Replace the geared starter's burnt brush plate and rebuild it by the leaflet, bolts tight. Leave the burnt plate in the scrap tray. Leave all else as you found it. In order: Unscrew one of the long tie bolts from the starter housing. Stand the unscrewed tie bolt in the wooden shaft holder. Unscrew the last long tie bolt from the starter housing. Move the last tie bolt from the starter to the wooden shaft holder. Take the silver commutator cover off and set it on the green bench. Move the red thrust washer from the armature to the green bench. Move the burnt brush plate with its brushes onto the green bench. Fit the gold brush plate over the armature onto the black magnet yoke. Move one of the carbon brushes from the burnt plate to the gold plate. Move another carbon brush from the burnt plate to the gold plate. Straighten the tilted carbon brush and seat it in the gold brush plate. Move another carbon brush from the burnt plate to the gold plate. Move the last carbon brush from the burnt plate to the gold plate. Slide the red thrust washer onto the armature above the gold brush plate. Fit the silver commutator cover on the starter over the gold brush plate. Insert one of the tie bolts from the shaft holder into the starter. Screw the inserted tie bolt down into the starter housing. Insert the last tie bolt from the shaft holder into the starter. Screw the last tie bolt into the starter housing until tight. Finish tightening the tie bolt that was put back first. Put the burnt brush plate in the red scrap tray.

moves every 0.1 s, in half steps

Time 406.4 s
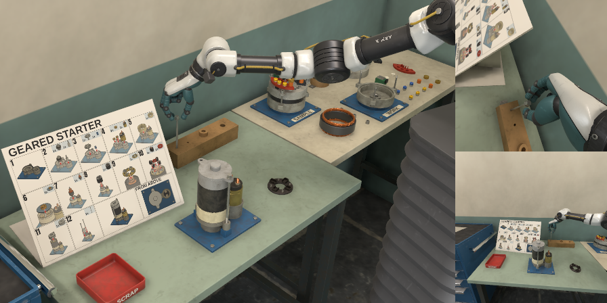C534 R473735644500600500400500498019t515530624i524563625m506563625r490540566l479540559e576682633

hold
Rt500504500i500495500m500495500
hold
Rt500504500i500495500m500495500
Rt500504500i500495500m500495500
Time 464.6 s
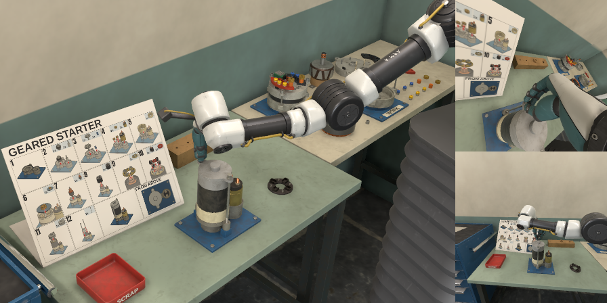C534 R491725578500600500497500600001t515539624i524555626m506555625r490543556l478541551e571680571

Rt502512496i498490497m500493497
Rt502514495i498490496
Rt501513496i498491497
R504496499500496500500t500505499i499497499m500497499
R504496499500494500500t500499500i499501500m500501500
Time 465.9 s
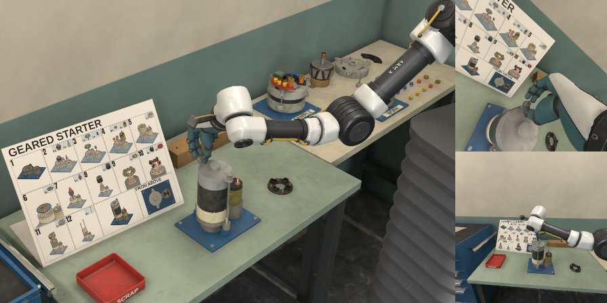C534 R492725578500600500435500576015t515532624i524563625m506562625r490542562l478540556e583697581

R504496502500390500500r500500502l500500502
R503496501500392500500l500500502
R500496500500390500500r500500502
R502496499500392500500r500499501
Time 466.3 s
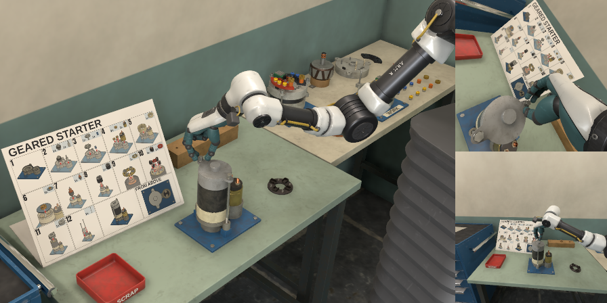C534 R492725578500600501400500509015t515532624i524562625m506562625r490541565l478540558e588703599

R503496501500390500500r500499501
R503496501498390501500r500499501l500499501
R501496502497392499500
R500496500499396498500
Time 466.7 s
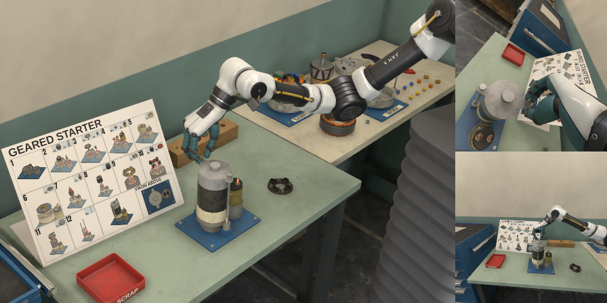C534 R492725579499600501422500437015t515532624i524562625m506562625r490540566l478539559e584698615

R500494500499398498500l501500500
R502494499500398500500
R502496499500404500500
R501496497500414500500
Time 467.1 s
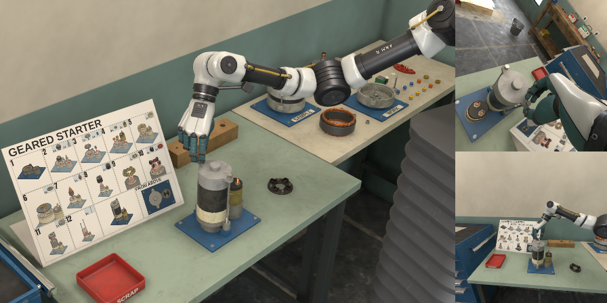C534 R492725579499600501481501402015t515532624i524562625m506562625r490540566l479539559e572686612

R503494498499440498500
R504494499500472500500
hold
hold
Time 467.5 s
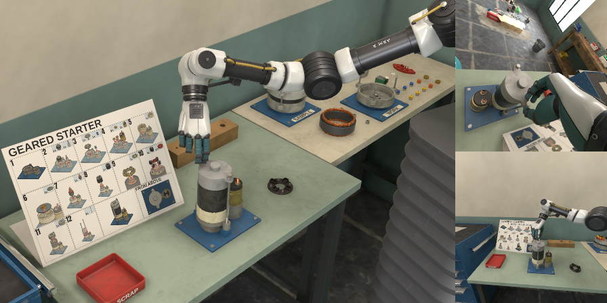C534 R491725579500600500508500400015t515532624i524562625m506562625r490540566l479539559e566679605

R504494499500500500500
hold
R503496498
Rt500504500i500496500m500496500
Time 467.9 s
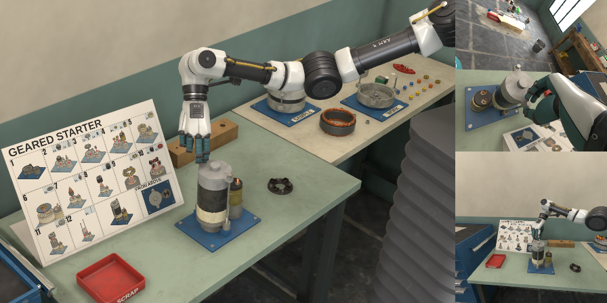C534 R491725579500600500508500400015t515532624i524562625m506562625r490540566l479539559e565678605

R503498501500502500500
Rt500504500i500495500m500495500
R503498501500504500500t500504500i500495500m500495500
R503496501500506500500t500504500i500495500m500495500
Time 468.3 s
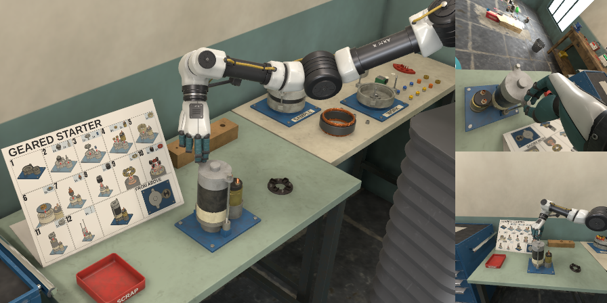C534 R491725579500600500507500400006t515536624i524557626m506557625r490540566l479539559e565678605

R504496499500512500500t500499500i499500500m500495500
R504496499500520500500t500502499i499498499m500499499
R506498501500530500500t501509497i499495498m499497498r500500498l500500499
R504498502500544500500t502516495i499492497m499494496r500500497l500500497
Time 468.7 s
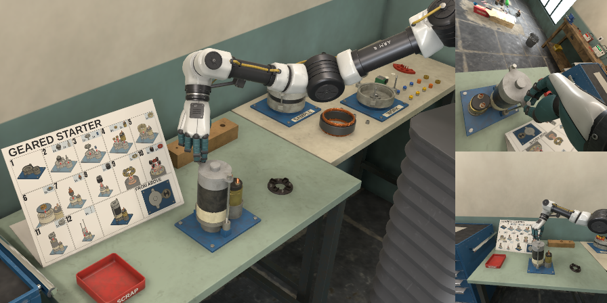C534 R491725579500600500493500400005t515536624i524556626m506556625r490540566l479539559e569683609

R504496502500568500500
R506496501500588500500t502515495i498491497m500492496r500500497
R506496498500600500500r500500497l501501498
R507496495500604500500t502514495i497490497m500491496l501501498
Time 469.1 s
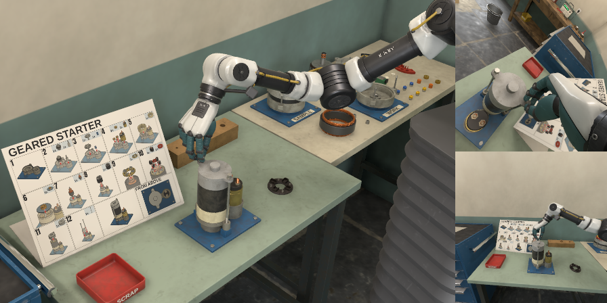C534 R492725579500600500442500419002t515539624i525556626m506555625r490540562l479539556e580693617

R507496495500606500500i497489496r500500497l501501498
R505496494500604500500t502515494r500500497l500500498
R505496494500604500500
R505496494500604500500r500501497l500500498
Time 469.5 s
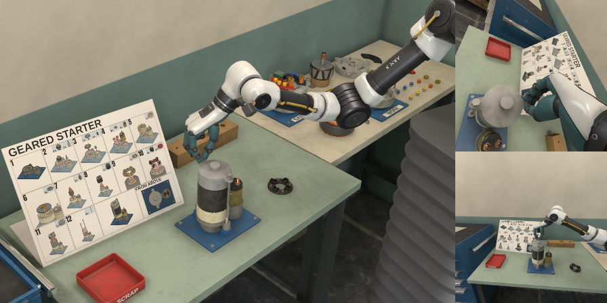C534 R492725579500600500402500478001t515539624i525556626m506555625r490540559l479540553e588703607

R503496493500602500500
R503496493501596497500
R503496493501580497500r499501499l500501499
R503496493500560500500
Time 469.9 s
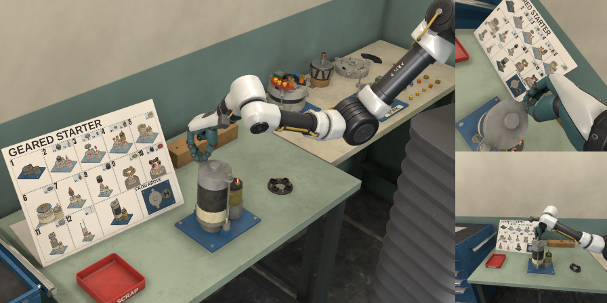C534 R492725578500600500410500543001t515539624i525555626m506554625r490541557l479540552e588702590

R501494494500534500500
Rr500502499l500501499
R502494496
hold
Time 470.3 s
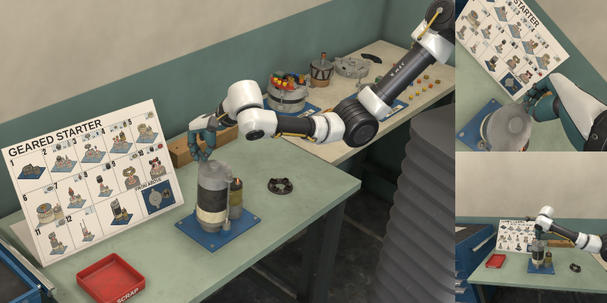C534 R492725578499600500417499556001t515539624i525555626m506554625r490543556l478542551e587701587

hold
Rt501511496i497492497m500494497
Rt500503499i499498499m500498499
Rt500499500i500501500m500501500
Rt500497500i500503500m500504500
Rt500495500i500506500m500507500r500500501l500500501
R502496496t500493500i500506499m500508500r500499502l500499501
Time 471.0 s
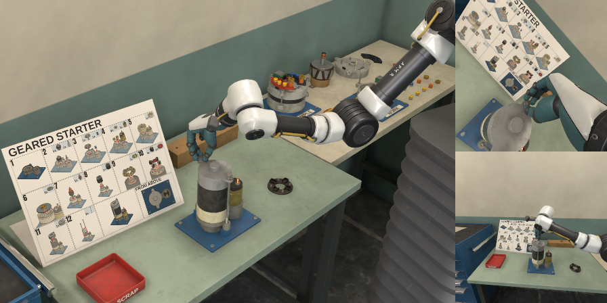C534 R492725578500600500417500556008t515536624i525559626m506558625r490543556l478542551e586701586

Rt500496500i499504499m500507500r500498506l501498505
Ri499501500m500502500r500499504l500499503
Rr500498506l501499506
Rr500499505
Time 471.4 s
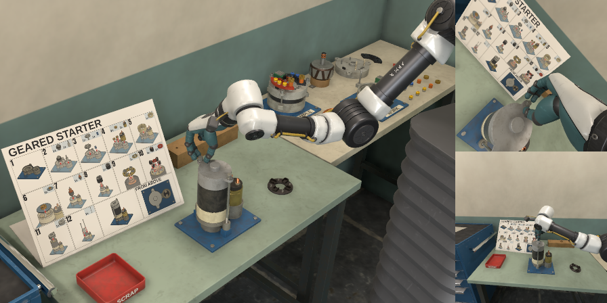C534 R492725578500600500417500555017t515532624i524563625m506563625r490541561l478540555e586701586

Rr500498503l501499504
Rr500500502l500500502
Rl500500501
Rr500500501l500500501
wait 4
R503496501
hold
hold
R502496499i500499500m500499500
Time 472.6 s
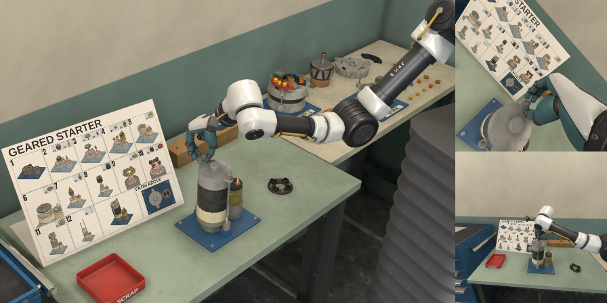C534 R492725578500600500417500555016t515532624i524562626m506563625r490540566l479539560e586701586

R500496500500498500500t500502500i499498500
R501496502500496500500t500507499i499496499m500497499r500501498l500500498
R501496502500488500500t500500501i500500499m501500500r500501500l501500500
R503496501500480500500i500501500r500500501
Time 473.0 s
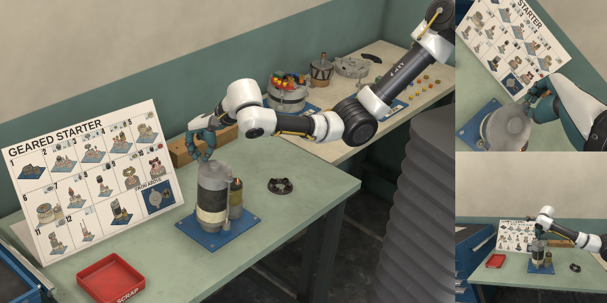C534 R492725578500600500414500551011t515534624i523560625m506561625r490541565l479539559e586701587

R502496499500470500500t500496501m500501501l500500501
R503498501500458500500
R503496501500440500500
R503496501500422500500
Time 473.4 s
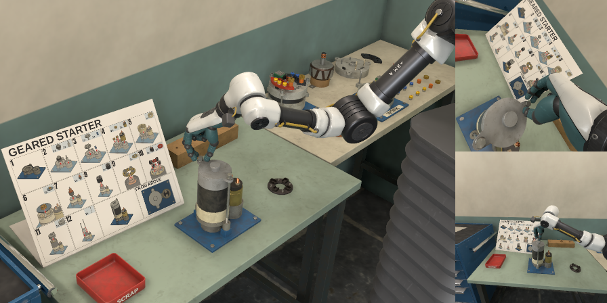C534 R492725578501600500402501519015t515532625i523562625m506562626r490540566l478539560e588703594

R503496501500412500500
R503496501498410501500
R503496501498418501500
R503496501498430501500t499500500
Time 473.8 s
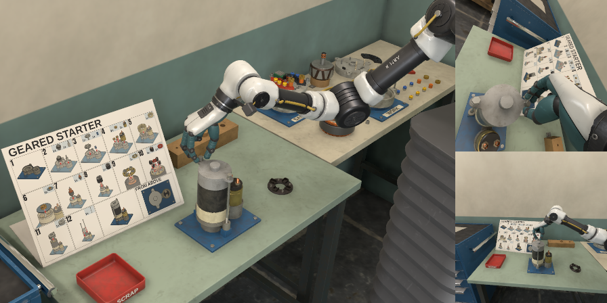C534 R491725579500600501408500460015t515531625i523562625m506562626r490540566l478539560e586701609

R502496499498458501500
hold
R503496498
R503496501500500500500
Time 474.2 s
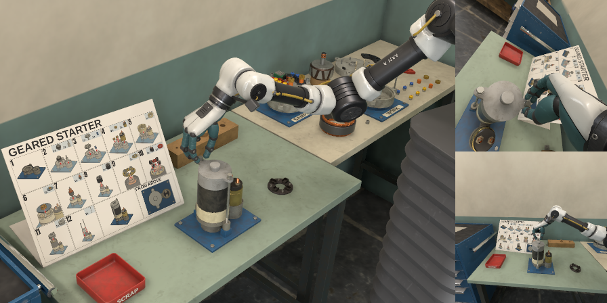C534 R491725578500600500414500449016t515531625i523562625m506562626r490540566l478539560e585699613

R503496501
hold
Rt500506500i500495500m500494500
R504496499
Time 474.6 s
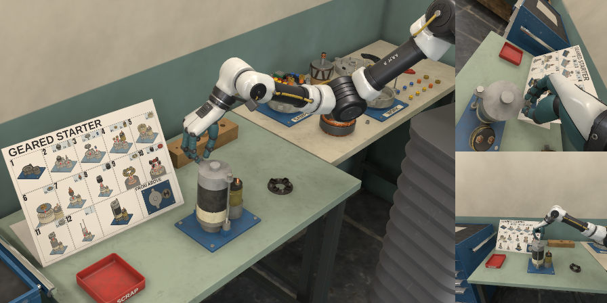C534 R491725579500600500414500449011t515534625i524560626m506559626r490540566l478539560e585699614

Rt500506500i500495500m500494500
Rt500506500i500499500m500494500
Rt500501499m500494499
Rt501506498i499496499m500498499r500500499
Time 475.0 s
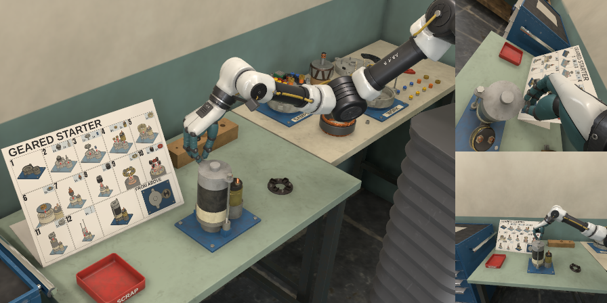C534 R492725579500600500414500449005t515537625i524559626m506555627r490540566l478539560e585699614

Rt501511496i499493498m500496497r500500497l500500498
Rt501514495i499492497m500495496l501500497
Rr500500497
Rm499493497r500500497l501501497
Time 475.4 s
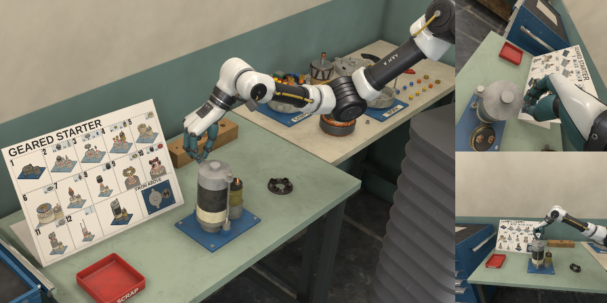C534 R492725579500600500414500449003t515539624i524557626m507556626r490540563l479539557e585699614

Rt501512496i498492497r500500497
Rr500500497l500500498
R504494499500504500500i498493498r500500497l500500498
R504494499500508500500
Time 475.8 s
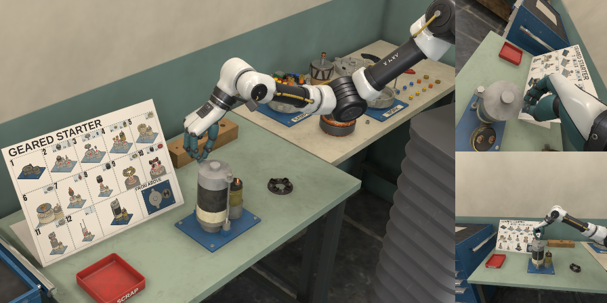C534 R492725579500600500413500450002t514539624i524557626m506555626r491540559l479540554e585699614

R504496499500514500500t502512496r500501497l500501498
R504496499500516500500
R504496499500520500500
R504496499500522500500m500493496r499501499l500501498
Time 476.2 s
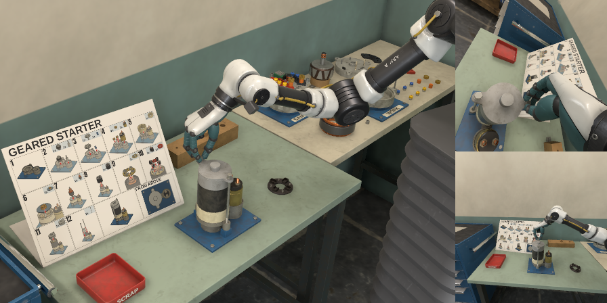C534 R492725579500600500408500461002t514539624i524557626m506555626r491541557l479541552e586701612

R504496499500526500500
R503496498500528500500
R503494498502532499500t502512496i498492497r500502499
R503494498502536499500
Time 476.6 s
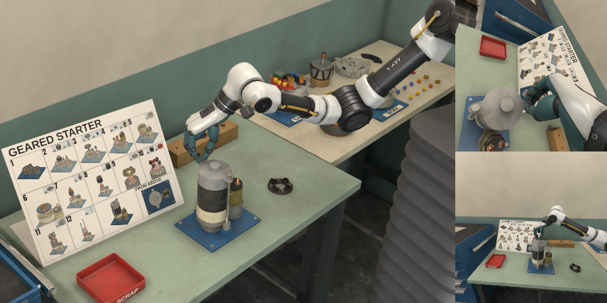C534 R492725579500600500402500481002t515539624i524557626m506555626r490542556l478542551e588702607

R503494498500542500500t502511496
R503494498500550500500t502513496m500492496
R503494498500548500500t502515495i498491497m500491495
R503494498501536502500t503516494i498490496
